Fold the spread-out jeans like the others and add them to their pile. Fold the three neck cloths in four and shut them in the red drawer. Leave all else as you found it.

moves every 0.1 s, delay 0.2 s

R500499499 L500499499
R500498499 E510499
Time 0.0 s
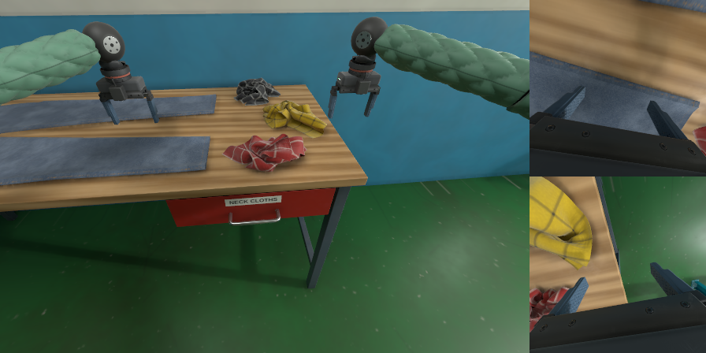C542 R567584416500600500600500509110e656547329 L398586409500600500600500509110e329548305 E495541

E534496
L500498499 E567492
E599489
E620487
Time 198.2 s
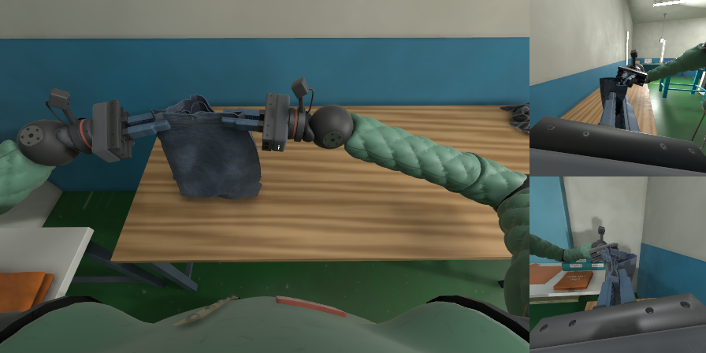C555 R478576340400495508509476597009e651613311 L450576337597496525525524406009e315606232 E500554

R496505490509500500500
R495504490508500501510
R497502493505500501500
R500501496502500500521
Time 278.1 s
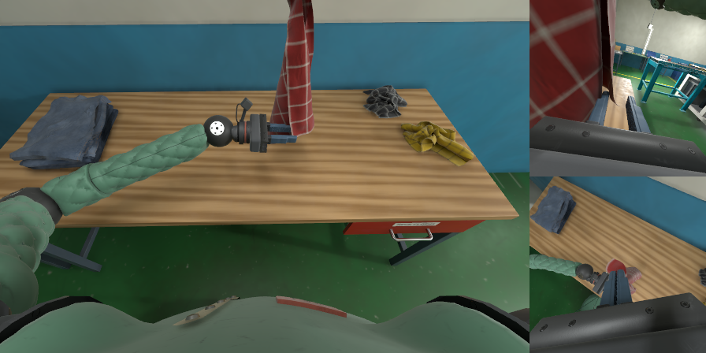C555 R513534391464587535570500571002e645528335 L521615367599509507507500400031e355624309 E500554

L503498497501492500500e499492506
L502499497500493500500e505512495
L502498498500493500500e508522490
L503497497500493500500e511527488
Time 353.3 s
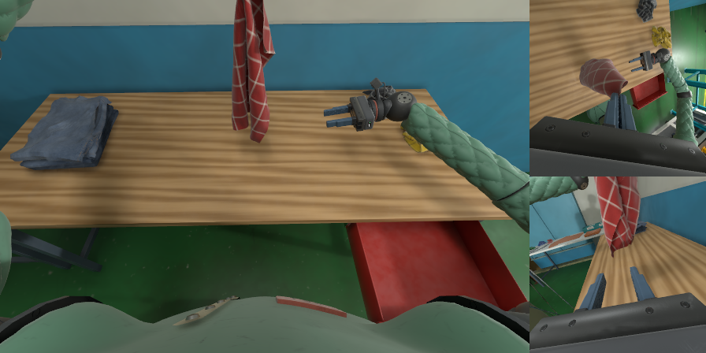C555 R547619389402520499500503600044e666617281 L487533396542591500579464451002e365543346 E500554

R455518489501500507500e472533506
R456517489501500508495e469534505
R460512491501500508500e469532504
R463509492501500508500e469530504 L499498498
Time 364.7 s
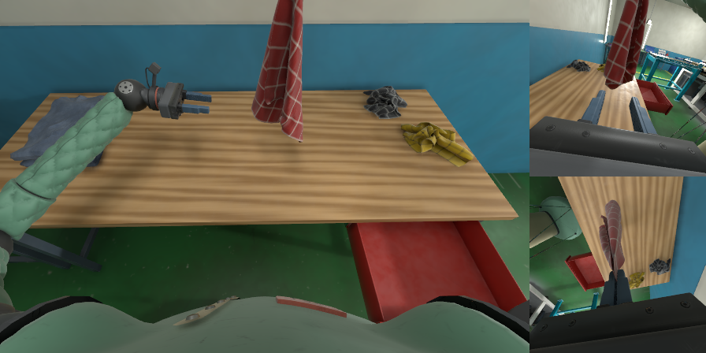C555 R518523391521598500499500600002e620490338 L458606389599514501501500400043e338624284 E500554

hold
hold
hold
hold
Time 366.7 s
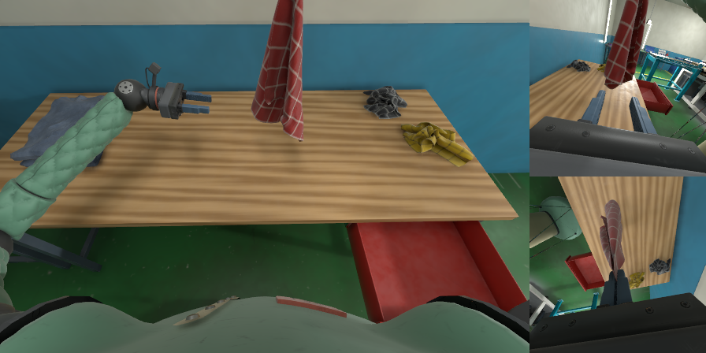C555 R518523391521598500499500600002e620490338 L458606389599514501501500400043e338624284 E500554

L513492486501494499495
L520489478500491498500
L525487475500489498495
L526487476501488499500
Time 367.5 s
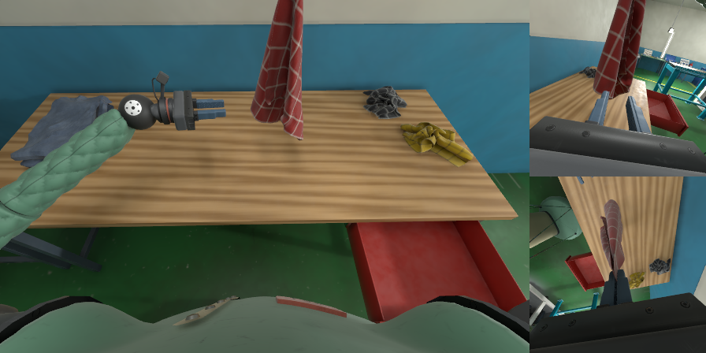C555 R518523391521598500499500600002e620490338 L473599377596511525525500403031e332621277 E500554

L521493497501490499496e501488518
L521494498501491499500e510505515
L521494498500493500500e522529509
L521494499500492500500e533545504
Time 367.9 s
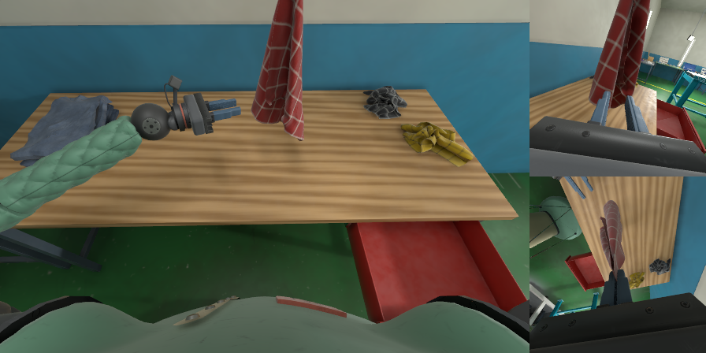C555 R518523391521598500499500600002e620490338 L482596375591508540540500408027e329613282 E500554

L522495500500491500500
L520496501501491500497
L517497500501492499500
L511498500500494499500
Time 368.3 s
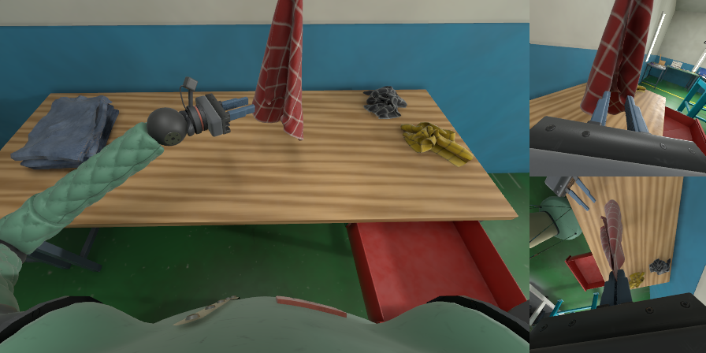C555 R518523391521598500499500600002e620490338 L491595375586508551551500414024e342630283 E500554

L505498500
hold
hold
hold
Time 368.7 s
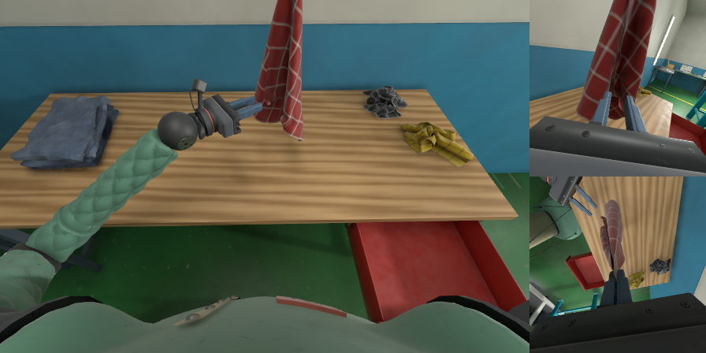C555 R517523391521598500499500600002e619490338 L494594376582507557557500418024e354644282 E500554

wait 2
L502499499
hold
L502499499
hold
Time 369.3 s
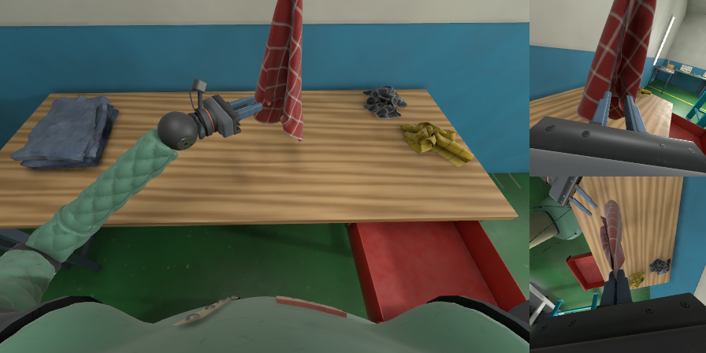C555 R518523391521598500499500600002e619490338 L494594376582507557557500418024e354644282 E500554

hold
L504499501
L507499503
L510499505
L513500507
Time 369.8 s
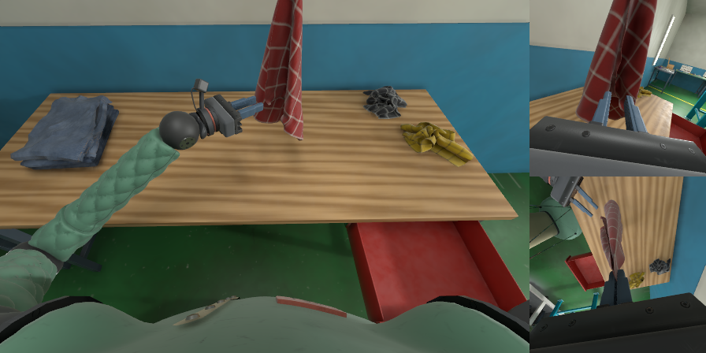C555 R518523391521598500499500600002e620490338 L495595377582507557557500418024e355644282 E500554

L514500508
L513499508
L511499506
L508499504500500500490
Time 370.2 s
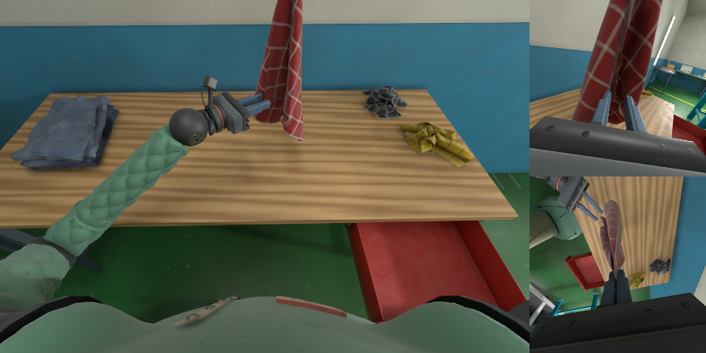C555 R518523391521598500499500600002e619490338 L500595380582507556557500418024e360646286 E500554

L503499503
L499499503500500500481
L498499502
L498498502
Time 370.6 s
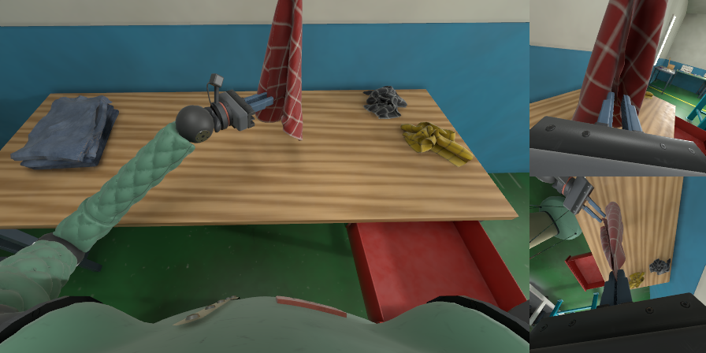C555 R517523391521598500499500600002e619490338 L502595382582507556557500418004e363647289 E500554

hold
hold
hold
hold
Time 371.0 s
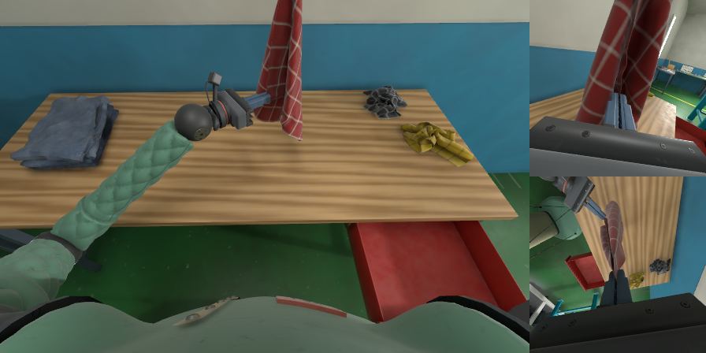C555 R518523391521598500499500600002e619490338 L501595384582507556557500418002e362646290 E500554

hold
hold
hold
hold
hold
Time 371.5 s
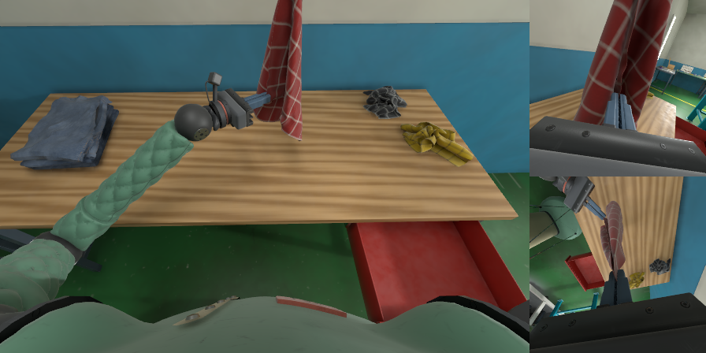C555 R518523391521598500499500600002e619490338 L501595384582507556557500418002e362646290 E500554

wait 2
R502500500e497499501 L497498499499503503500
R504501501500500499500e497494498 L493497500498505505500
R506502503e497494498 L487496502497508508500
R507504504500500499500e498495498 L483495502495511510500
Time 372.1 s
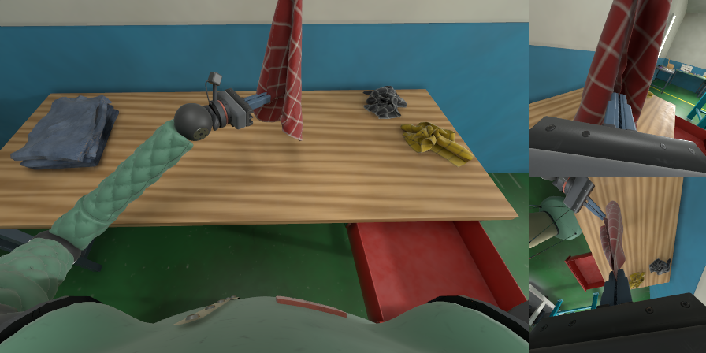C555 R518523391521598500499500600002e619489338 L501595384583509555555500417002e360644291 E500554

R509505506500500499500e498496499 L480492505495512511500
R509505506500500499500e497496499 L480492506495512511500
R510507507501500499500e496493498 L481491506495511512500
R511507507501500498500e494489496 L481490507495510513500
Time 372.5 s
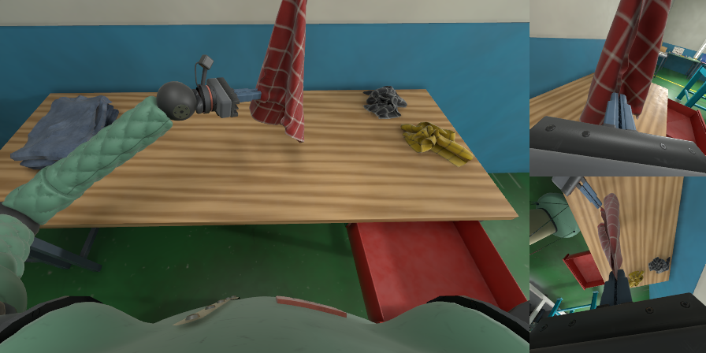C555 R521525393523597500499500600002e620485335 L494594385588523542543501410002e345620299 E500554

R511508508e493489497 L481489509496509513500
R511510510500500499500e494497502 L480489511497508514500
R512512511500500498500 L480488514497507515500
R513514512 L479487516497506516500
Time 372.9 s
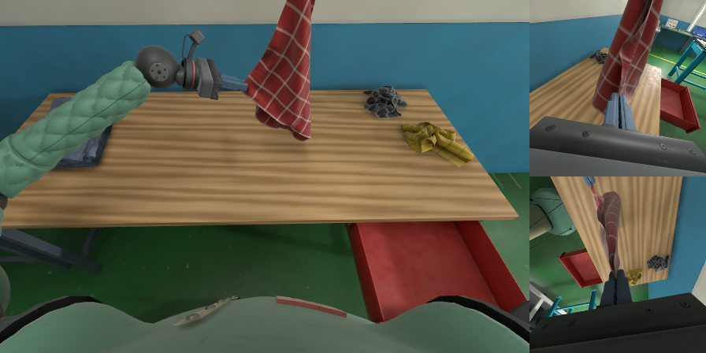C555 R525529397525597500499500600002e620480331 L485590389587541527529501404002e338604306 E500554

R513515513500500498500 L479486518497506516500
R513515513 L480486518497507516500
R512515512501500499500 L481485518497507515500
R512515512501500498500e495510509 L482485518498506515500
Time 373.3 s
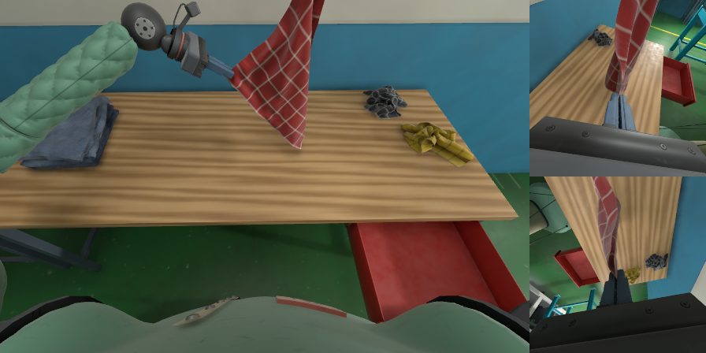C555 R529535402527596500499500600002e621482333 L477586395579559517520502402002e339592314 E500554

R510516513e492510510 L484486518498506515500
R509517514500500498500e492512512 L485486518497506516500
R509517514e493514513 L487487518498504516500
R509518514e493515513 L489487519499502517500
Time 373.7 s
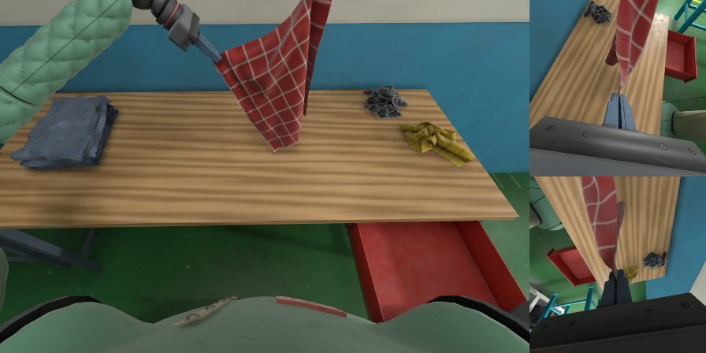C555 R534543409530595500499500600002e621485334 L467579405563578506508501400002e344581324 E500554

R509519514501500499500e493515512 L490488518500501517500
R508519514e491515513 L490487518500501517500
R507520514500500499500e490516514 L489487518500501517500
R507521515500500499500e490518515 L490487519500501517500
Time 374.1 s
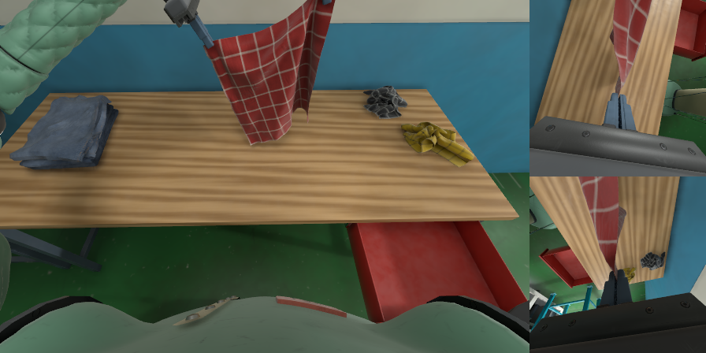C555 R537552416532595500499500600002e620490337 L461575413542591501503500400002e351570333 E500554

R507522515e490518515 L492488519500501516500
R507522515501500499500e489517514 L494488518500501516500e524469519
R505518512e490511510 L496489515500501513500e520468515
R503511508e489513512 L497491510501500510500e516476511
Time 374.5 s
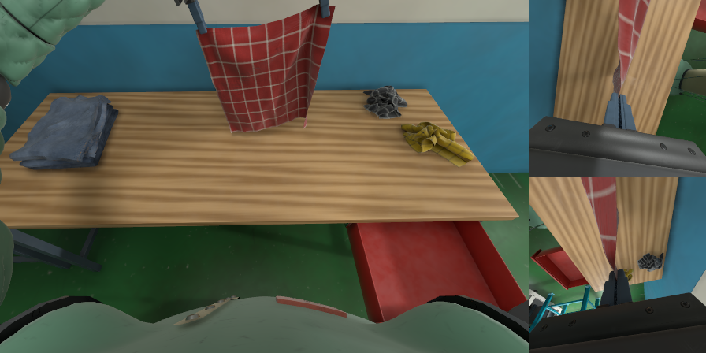C555 R540562423533594500499500600002e618495340 L456570422518598500502500400002e359559341 E500554

R501504503 L498495504e512490508
Le508500506
L500498498
hold
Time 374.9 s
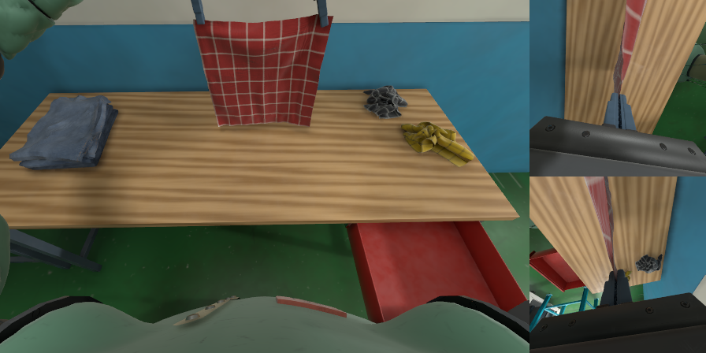C555 R541568427534594501499499600002e617498342 L454567427503600500501500400002e363547344 E500554

R501500499
hold
R502499500
R502499500
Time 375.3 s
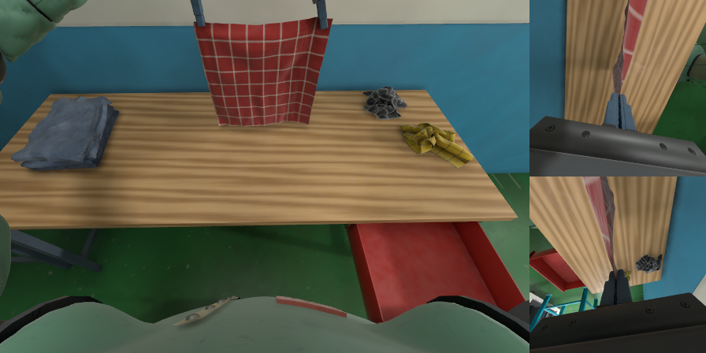C555 R541570428534594501499499600002e617498343 L454568427504600500501500400002e363549344 E500554

hold
hold
hold
hold
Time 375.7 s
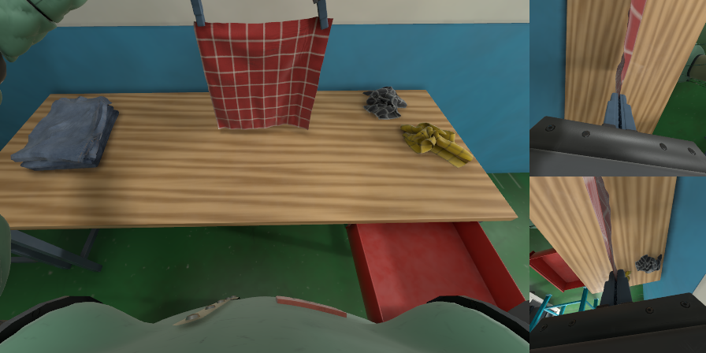C555 R542570428534594501499499600002e617498343 L454568427504600500501500400002e363549344 E500554

hold
hold
hold
hold
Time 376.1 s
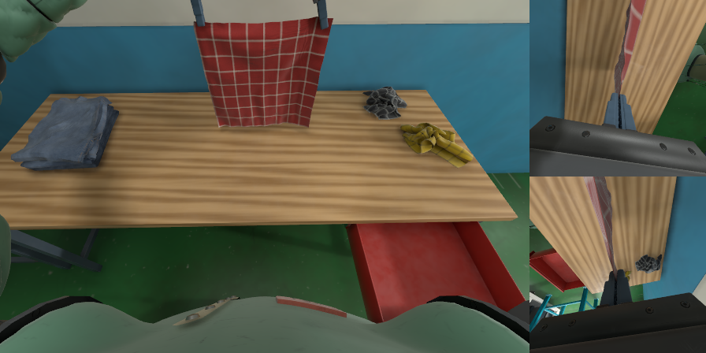C555 R542570428534594501499499600002e617498343 L454568427504600500501500400002e363549344 E500554

hold
hold
hold
hold
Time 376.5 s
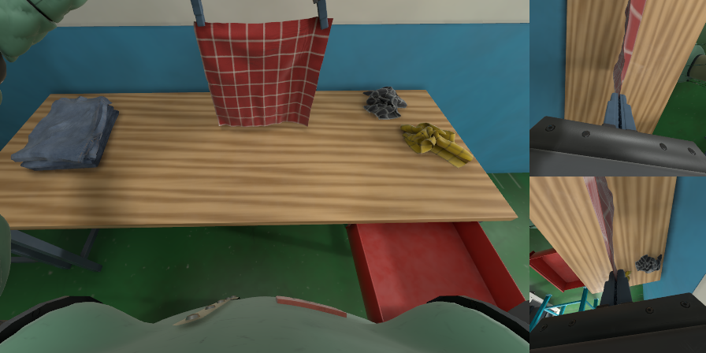C555 R542570428534594501499499600002e617498343 L454568427504600500501500400002e363549344 E500554

hold
hold
hold
hold
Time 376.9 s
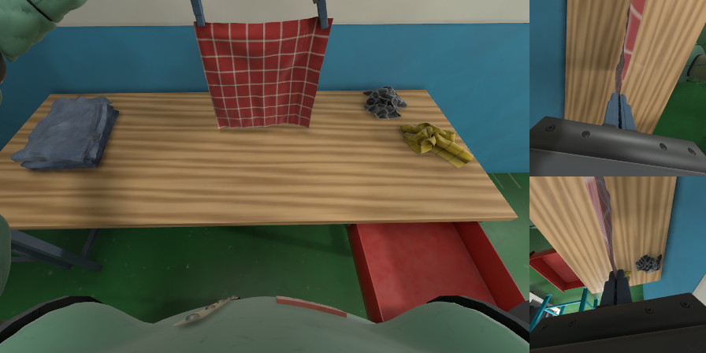C555 R542570428534594501499499600002e617498343 L454568427504600500501500400002e363549344 E500554

hold
hold
hold
hold
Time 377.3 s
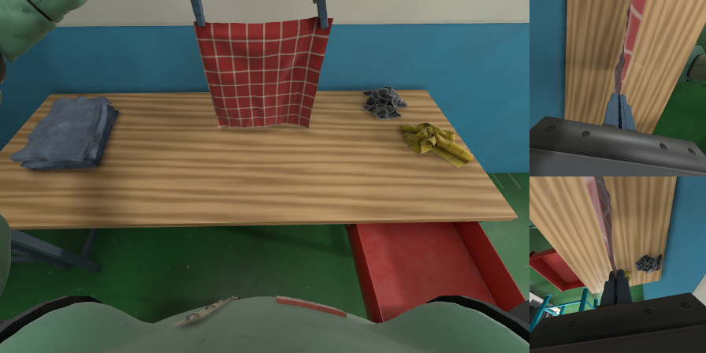C555 R542570428534594501499499600002e617498343 L454568427504600500501500400002e363549344 E500554

hold
hold
hold
R501503500e491514507 L501503499
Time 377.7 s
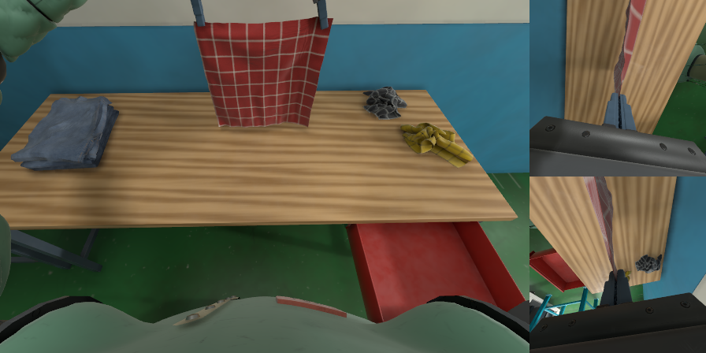C555 R542570428534594501499499600002e617498343 L454568427504600500501500400002e363549344 E500554

R501509500e491516508 L501509500e506502504
R501516500e491515510 L501514501e503495502
R500517499500500500500 L500514500e504498503
R501518496 L500518496e502509502
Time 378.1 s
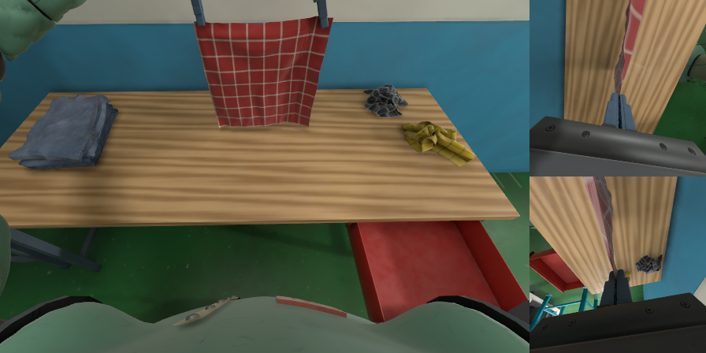C555 R542570428534594501499499600002e617498343 L454568428504600500501500400002e363547344 E500554

R501515493 L501515492e502511502
R501512486 L501511486e499509500
R501513479 L501511479e496510498
R501508475 L501507474
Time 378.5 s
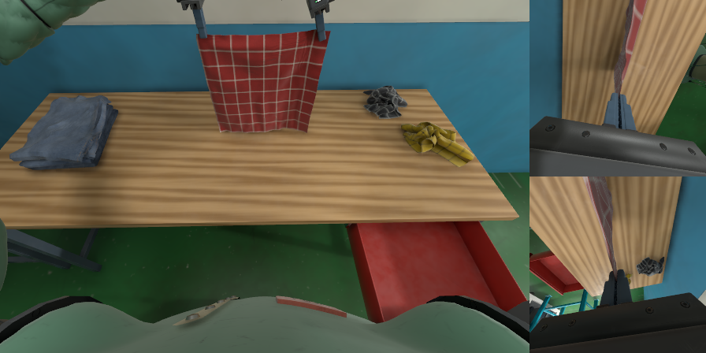C555 R542579427534594501499499600002e617502344 L454577427504600500501500400002e361549342 E500554

R502508470 L501508470
R502508468e508505499 L501509469
R501510468499500500500e505504500 L502510468
R501511469 L501510469
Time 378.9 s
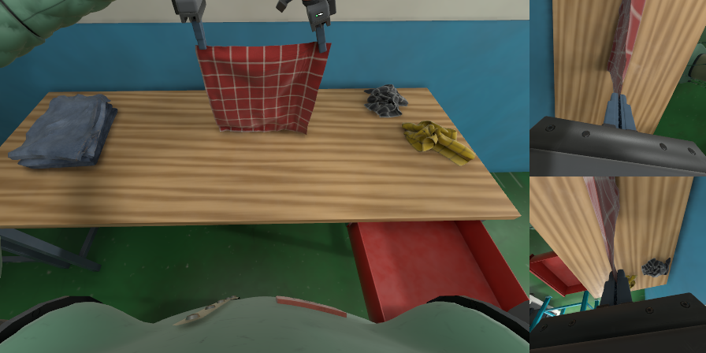C555 R542582417534594501499499600002e623502341 L454580416504600501501501400002e355550338 E500554

R501512471 L501512472
R501513474 L501513474
R501514476 L501513475
R501514476e502507502 L501514476
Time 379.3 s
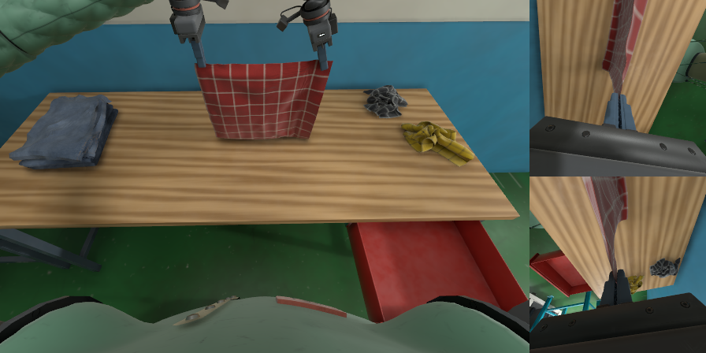C555 R542588404534594501499500600002e628503339 L455586404504600501501501400002e350554334 E500554

R501514475e501506502 L501515475
R501515475e502509502 L501516475
R501517475e502511503 L501516476
R501517476e500511504 L501516476
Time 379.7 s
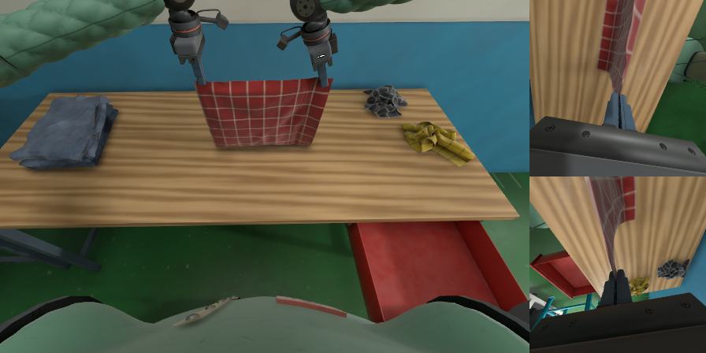C555 R542595394534594501499500600002e631505338 L455593393504600501501500400002e345558330 E500554

R501517477e501511504 L501517476
R501518477e501512504 L501518477
R501518476e500512504 L501518477
R501519476e500512504 L501518476
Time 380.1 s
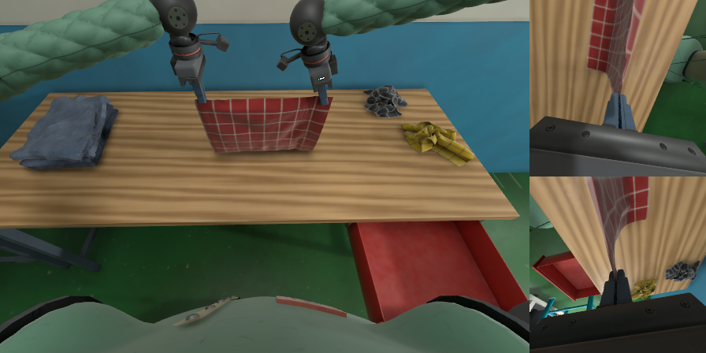C555 R542603384534594501499500600002e633508338 L455601383504600501501501400002e341561326 E500554

R501519476 L501518475
R501519476 L501519476
R501520476 L501520477
R501521477 L501520477
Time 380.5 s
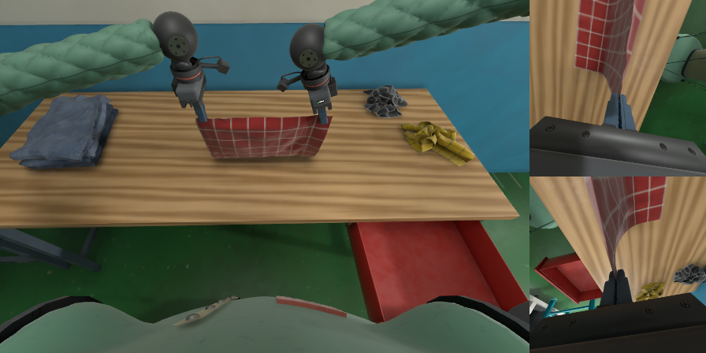C555 R542612374534594500499500600002e635512338 L455610374504600501501500400002e338565322 E500554

R501522477 L501521477
R501522477e497512506 L501521477
R501521478 L501521477
R500517481 L500517481e499507496
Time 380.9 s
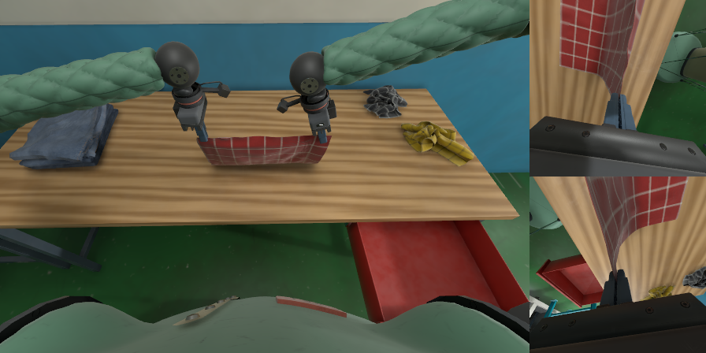C555 R542622364534594500499500600002e636517339 L455619364504600500501500400002e336570318 E500554

R501512486 L501512486
R501506492 L501506493
hold
hold
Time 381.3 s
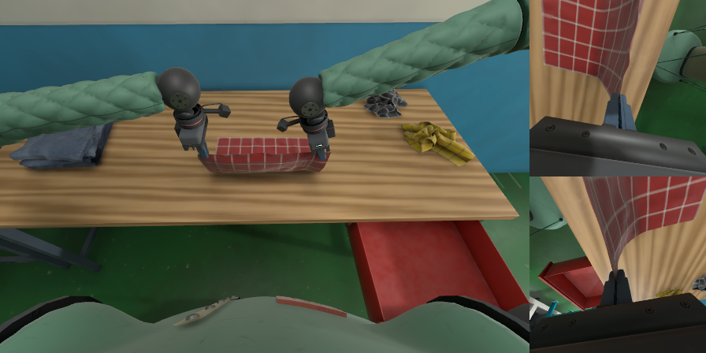C555 R542630357534594500499500600002e635521341 L455627356504600500501500400002e334573315 E500554

hold
hold
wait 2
R500499498
hold
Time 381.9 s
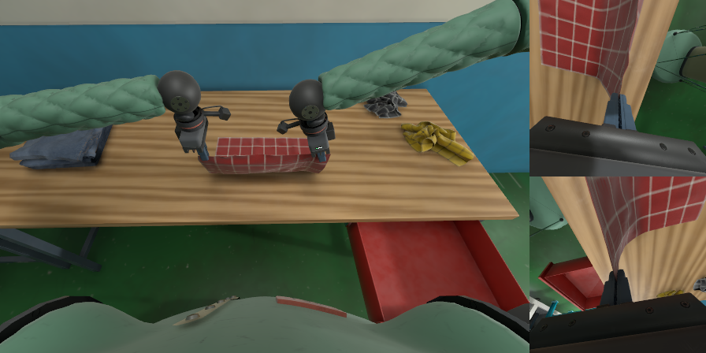C555 R542630356534594500499500600002e635521341 L455628356504600500501500400002e334573315 E500554

hold
hold
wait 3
R501498505 L501497505499501500500
R501496511499500500500 L501496512
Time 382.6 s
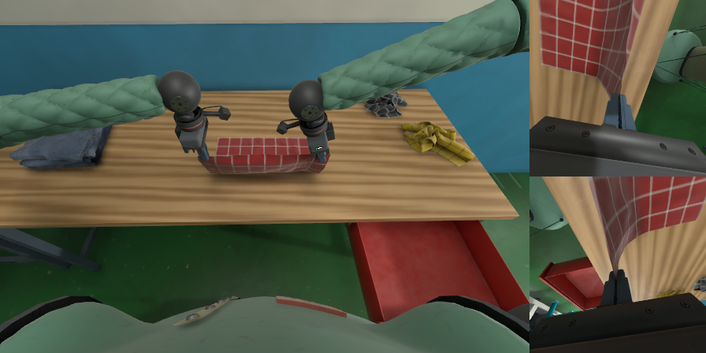C555 R542630356534594500499500600002e635521341 L455628356504600500501500400002e334573315 E500554

R500496518498500500500 L500496520498500501500
R500496523497500500500 L500496526497500501500
R500497524497500500500e492502506 L500497528497500500500
R500498524497500500500e490503507 L500498527497500500500
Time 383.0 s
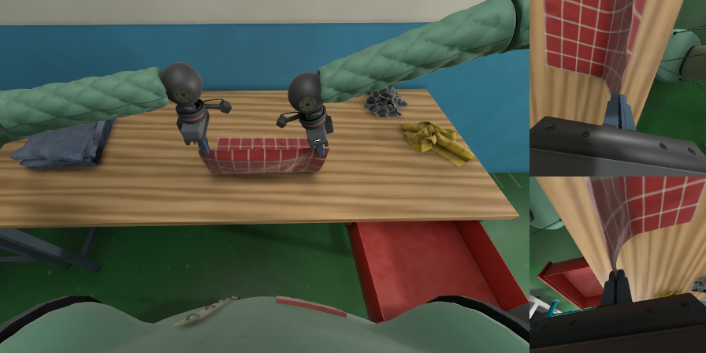C555 R542629363534594498499502600002e634521342 L455627363503600497501497400002e335573317 E500554

R500499523496500500500e489506508 L499499526496500500500
R500502523495500500500e489509509 L499502525495500500500
R500508523494500500500e488514511 L500508525494500500500
R500514523493500500500e485517513 L501514525493500500500
